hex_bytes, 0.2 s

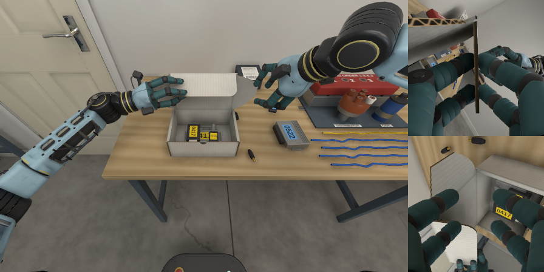R 161 268 377, -31 79 53, 0 56 -83, 31, tips 19 -24 131, 19 24 131, -19 24 131, -19 -24 131. L -68 285 417, 96 -12 25, 0 -89 -46, 0, tips 19 7 130, 19 -7 131, -19 -6 131, -19 8 131. Base. Head 0 50. Camera 496, 0 77 64, 100 0 0

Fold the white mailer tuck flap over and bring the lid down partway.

800800800800800800B7A8008008008008008008008008008008008006F98547AE800800800FFF800800800800800800800800800800800800800800800800800
